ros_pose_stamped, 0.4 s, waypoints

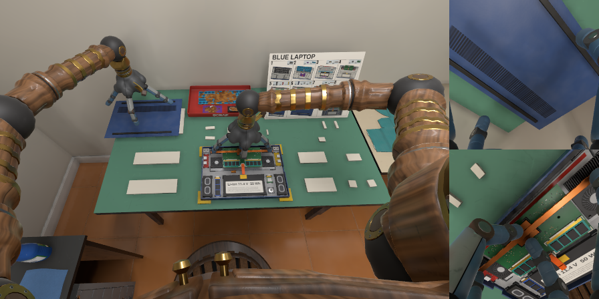R 553 -167 53, 0 0 -100, -99 15 0, 12, tips 0 -16 177, 119 0 175, 0 16 177, -119 0 175. L 857 255 91, 0 0 -100, -99 15 0, 186, tips 0 103 179, 144 0 159, 0 -103 179, -144 0 159. Base. Head -10 58. Camera 107 -12 816, 52 -9 -85, -17 -98 0
right_pose: {position: {x: 0.5532, y: -0.1669, z: 0.0530}, orientation: {x: -0.654, y: 0.757, z: 0.001, w: 0.002}}
right_gripper: {position: 0.0120}
right_thumb: {thumb_x: 0.0000, thumb_y: -0.0158, thumb_z: 0.1771}
right_index: {index_x: 0.1192, index_y: 0.0002, index_z: 0.1754}
right_middle: {middle_x: -0.0001, middle_y: 0.0158, middle_z: 0.1773}
right_ring: {ring_x: -0.1189, ring_y: 0.0001, ring_z: 0.1753}
left_pose: {position: {x: 0.8569, y: 0.2552, z: 0.0906}, orientation: {x: -0.653, y: 0.757, z: 0.000, w: 0.000}}
left_gripper: {position: 0.1857}
left_thumb: {thumb_x: 0.0000, thumb_y: 0.1026, thumb_z: 0.1790}
left_index: {index_x: 0.1441, index_y: 0.0000, index_z: 0.1594}
left_middle: {middle_x: -0.0003, middle_y: -0.1027, middle_z: 0.1790}
left_ring: {ring_x: -0.1442, ring_y: 0.0000, ring_z: 0.1593}
base: {forward: 0.0000, left: 0.0000, turn_left: 0.000}
head: {pan: -0.175, tilt: 1.013}

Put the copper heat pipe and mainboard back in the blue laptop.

right_pose: {position: {x: 0.5538, y: -0.1679, z: 0.0491}, orientation: {x: -0.653, y: 0.757, z: 0.001, w: 0.001}}
right_gripper: {position: 0.0000}
right_thumb: {thumb_x: 0.0000, thumb_y: -0.0028, thumb_z: 0.1691}
right_index: {index_x: 0.1161, index_y: 0.0002, index_z: 0.1770}
right_middle: {middle_x: -0.0001, middle_y: -0.0042, middle_z: 0.1643}
right_ring: {ring_x: -0.1159, ring_y: 0.0001, ring_z: 0.1768}
left_pose: {position: {x: 0.8568, y: 0.2552, z: 0.0907}, orientation: {x: -0.654, y: 0.757, z: 0.000, w: 0.000}}
left_gripper: {position: 0.1859}
left_thumb: {thumb_x: 0.0000, thumb_y: 0.1025, thumb_z: 0.1790}
left_index: {index_x: 0.1466, index_y: 0.0000, index_z: 0.1569}
left_middle: {middle_x: -0.0003, middle_y: -0.1028, middle_z: 0.1790}
left_ring: {ring_x: -0.1466, ring_y: 0.0000, ring_z: 0.1569}
